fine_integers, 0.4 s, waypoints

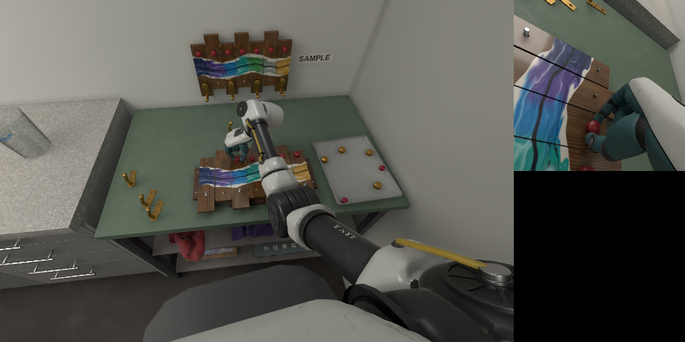R 586 -73 50, 0 0 -100, 38 93 0, 6, tips 16 33 124, 16 62 125, 7 45 63, -10 43 56, -22 41 51. Base. Head -14 54. Camera 64 -20 685, 57 -14 -81, -24 -97 0
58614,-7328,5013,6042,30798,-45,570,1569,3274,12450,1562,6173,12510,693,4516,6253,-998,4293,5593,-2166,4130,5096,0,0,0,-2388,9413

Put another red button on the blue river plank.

58627,-7393,4900,6046,30790,-41,611,1564,3108,12458,1566,6230,12514,692,4518,6244,-1011,4321,5572,-2095,4044,5165,-9,-2,-3,-2409,9413
